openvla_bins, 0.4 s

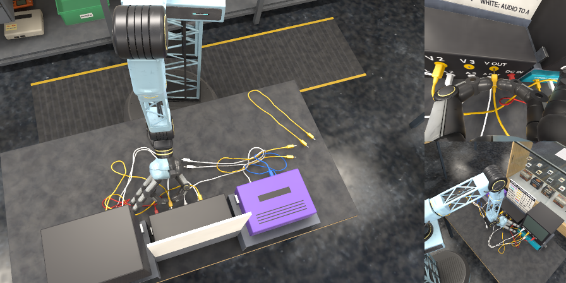R -155 220 1295, 7 96 26, -94 15 -30, 6, tips 0 -17 158, 30 126 155, 0 12 160, -30 127 155. Base. Camera 1374, 6 -41 -91

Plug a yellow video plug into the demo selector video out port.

130 135 127 128 128 128 0 128 128 128 128 128 128 128 128 128 128 128 128 128 128 128
